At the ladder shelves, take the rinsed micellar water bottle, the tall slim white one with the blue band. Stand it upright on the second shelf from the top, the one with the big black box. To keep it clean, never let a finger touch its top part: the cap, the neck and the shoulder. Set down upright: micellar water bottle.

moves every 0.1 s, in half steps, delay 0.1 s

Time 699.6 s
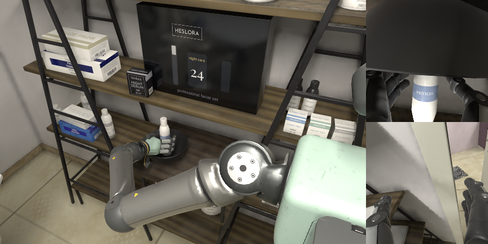C537 R729624383519525595593526474126t500425645i523574647m500574647r477574647e701658267 L473707490549540578415500553065t500543645i523460646m500460646r477460646e457658362

Lt500497500i500505500m500505500r500505500
Lt500495500i500505500m500505500r500505500
Li500505500m500505500r500505500
Lt500495500i500505500m500505500r500505500
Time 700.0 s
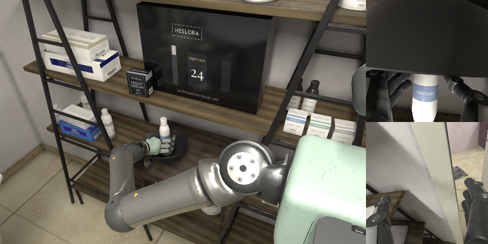C537 R729624383519525595593526474126t500425645i523574647m500574647r477574647e701658267 L474707490549540578415500553057t500539645i523465647m500465647r477465647e457658362

Lt500495500i500505500m500505500r500505500
Lt500495500i500505500m500505500r500505500
Lt500495500i500505500m500505500r500505500
Lt500495500i500505500m500505500r500505500
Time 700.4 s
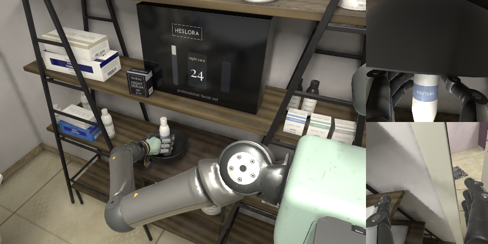C537 R729624383519525595593526474126t500425645i523574647m500574647r477574647e701658267 L474707490549540578415500553047t500534645i523470647m500470647r477470647e457658362

Lt500495500i500505500m500505500r500505500
Lt500495500i500505500m500499500r500505500
Lt500499500i500501500m500499500r500505500
Lr500505500
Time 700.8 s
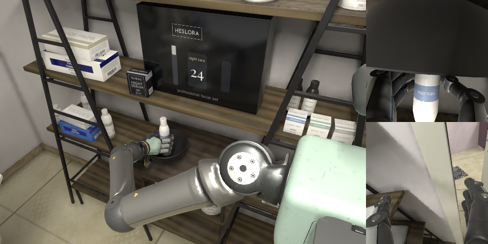C537 R729624383519525595593526474126t500425645i523574647m500574647r477574647e701658267 L474707490549540578415500553041t500531645i523474647m500472647r477476647e457658362

Lt500495499i500503499m500503499r500502499
Lt500485496i500508498m500508498r500505498
Lt500476492i500513497m500512497r500510497
Lt500474491i500514496m500513497r500512496
Li500515496m500513497r500513496
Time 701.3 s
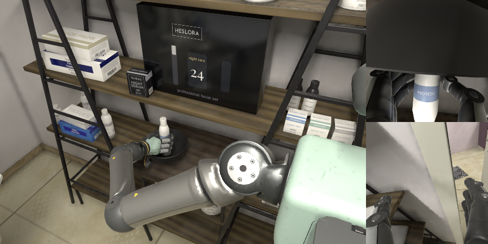C537 R729624383519525595593526474126t500425645i523574647m500574647r477574647e701658267 L474707490549540578415500553038t500529645i523474647m500474646r477477646e457658362

hold
hold
L500482496
L498464496
L498446496
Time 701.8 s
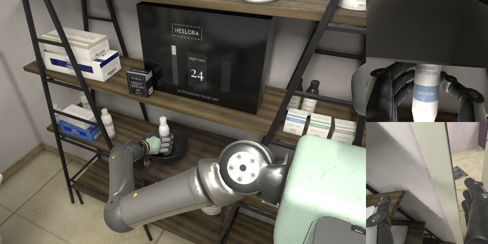C537 R729624384519525595593526474126t500425645i523574647m500574647r477574647e701658267 L473705490549540577415500553037t500528645i523474647m500474646r477477646e456658362

L497436492
L490434479
L483440465e493486466
L474454448e498492454
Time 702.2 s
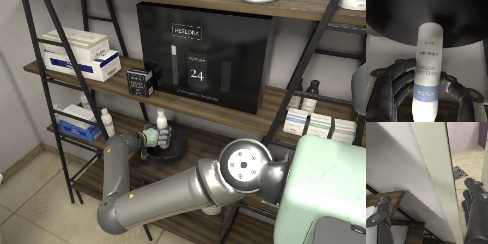C537 R729624384519525595593526474126t500425645i523574647m500574647r477574647e701658267 L472693487549540577415500553037t500528645i523474647m500474646r477477646e454653358

L467466436
L467478430
L469486436
L476492452502502500500
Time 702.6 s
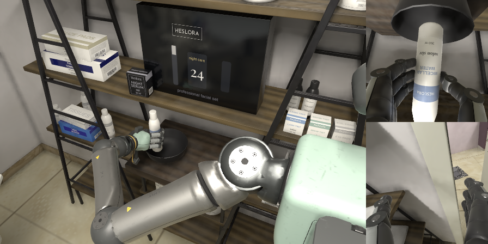C537 R729624383519525595593526474126t500425645i523574647m500574647r477574647e700658267 L465686473549540578415500553037t500528645i523474647m500474646r477477646e454651346

L486496469
L493498485
hold
hold
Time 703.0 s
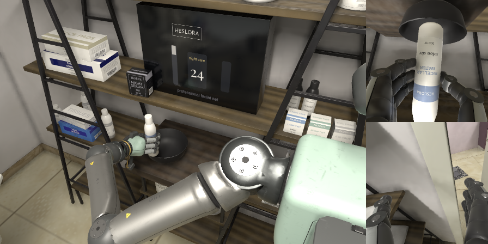C537 R729624383519525595593526474126t500425645i523574647m500574647r477574647e700658267 L463686467549540577416500554037t500528645i523474647m500474646r477477646e454649340

hold
hold
L504478498e500502498
L508456495e500498494
L513432493e495488492
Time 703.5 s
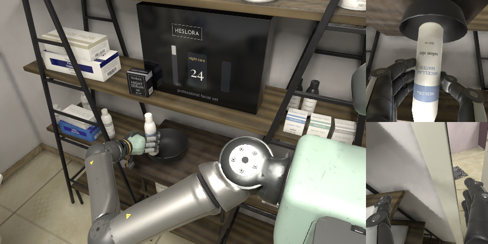C537 R728624383519525595593526474126t500425645i523574647m500574647r477574647e701658267 L463683467549539577416500554037t500528645i523474647m500474646r477477646e454649340

L515414491500502500500e493480490
L517404491e492476495
L517400491e490474499
L517398493e490474501
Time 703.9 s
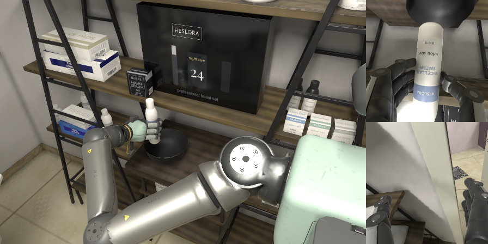C537 R729623383519525595593526474126t500425645i523574647m500574647r477574647e701658267 L467664466550540577416500554037t500528645i523474647m500474646r477477646e453645338

L515398493500502500500e489474509
L512398495e485468517
L512396495500504498500e486468521
L510398495e486468525
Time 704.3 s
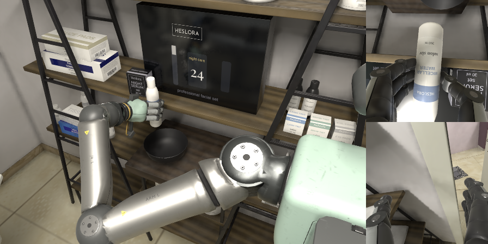C537 R729624383519525595593526474126t500425645i523574647m500574647r477574647e701658267 L470642465550540576417500555037t500528645i523474647m500474646r477477646e450639340

L508400497502502500500
L514416503502502500500
L521438512500504500500
L534466527500506500500
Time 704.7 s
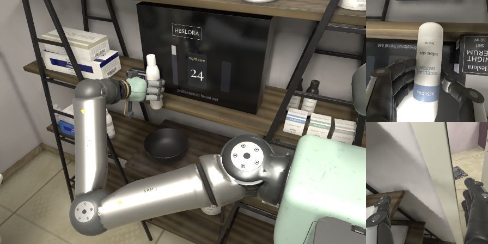C537 R729624383519525595593526474126t500425645i523574647m500574647r477574647e701658267 L473623465552540576418500557037t500528645i523474647m500474646r477477646e447632345

L545494541500506500500
L548508546502504500500e499504540
L545512543502504500500e499504542
L534518529
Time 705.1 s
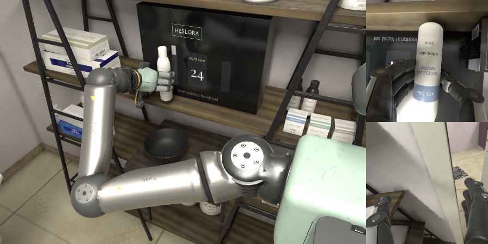C537 R729624383519525595593526474126t500425645i523574647m500574647r477574647e701658267 L482622475555540573420500560037t500528645i523474647m500474646r477477646e446629354

L519524517500502500500
L508520505
L502514500
L500506496
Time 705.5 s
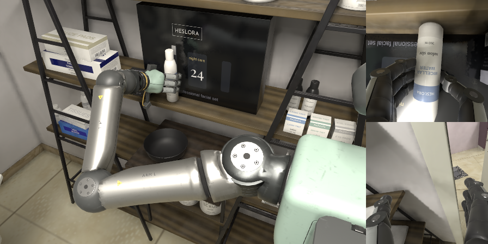C537 R729624383519525595593526474126t500425645i523574647m500574647r477574647e701658267 L486627479556540573421500561037t500528645i523474647m500474646r477477646e446629358

hold
L500500496
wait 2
L500502498
L500506498
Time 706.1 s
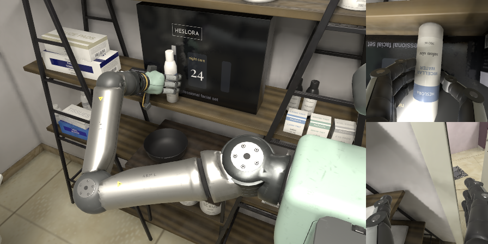C537 R729624383519525595593526474126t500425645i523574647m500574647r477574647e700658267 L486628478556540573421500561037t500528645i523475647m500474646r477477646e446630357

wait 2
Lt500488496i500508498m500507498r500506498
Lt500499500i500500501m500501500r500501500
Lt500501500i500499500m500499500r500499500
hold
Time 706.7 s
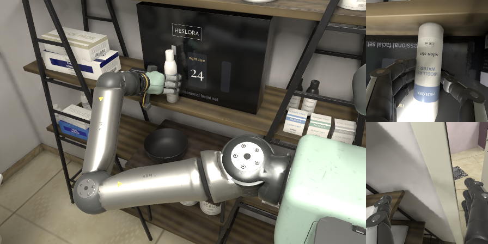C537 R729624383519525595593527474126t500425645i523574647m500574647r477574647e700658267 L486628478556540573421500561039t500530645i523474647m500473646r477477646e446630357

Lt500500499i500499500m500499500r500499500
Li500499500m500499500r500499500
Lt500504500i500494500m500495500r500494500
Lt500509500i500491500m500491500r500489500
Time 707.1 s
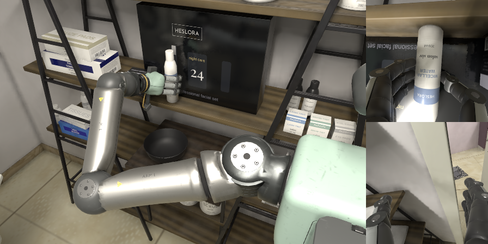C537 R729624383519525595593526474126t500425645i523574647m500574647r477574647e701658267 L486629478556540573421500561042t500531644i523472647m500472646r477475646e446630357

Lt500510500m500493500
Lt500505500r500493500
Lt500501500
hold
